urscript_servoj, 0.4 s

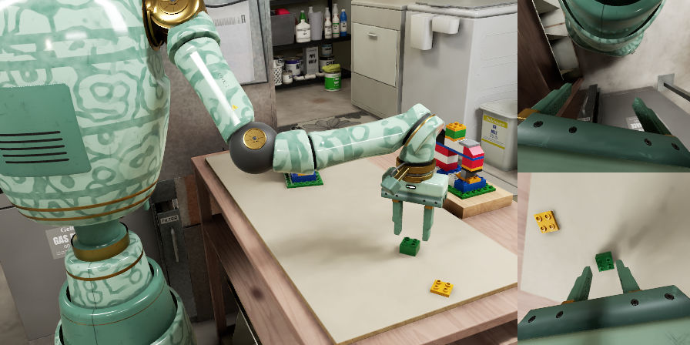R joints -34 22 85 80 82 -116 -11, -81 -675 810, 0 -1 -100, 47 88 -1, 44. L joints -1 3 -45 105 38 -121 87, 244 32 713, 0 0 -100, 0 100 0, 110. Torso joints 345. Base. Camera -903 -473 1321, 91 10 -41, 7 -99 -8
servoj([-0.6010, 0.3859, 1.4800, 1.3891, 1.4273, -2.0321, -0.2003]) # right
rq_move(154) # right
servoj([-0.0145, 0.0552, -0.7939, 1.8358, 0.6680, -2.1111, 1.5099]) # left
rq_move(0) # left
set_torso([0.345])
set_base([0.000, 0.000, 0.0000])

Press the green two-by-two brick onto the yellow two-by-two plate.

servoj([-0.5495, 0.3830, 1.4615, 1.3155, 1.3384, -1.9563, -0.2810]) # right
servoj([-0.0154, 0.0555, -0.7936, 1.8381, 0.6682, -2.1123, 1.5101]) # left
set_base([0.000, 0.000, 0.0002])
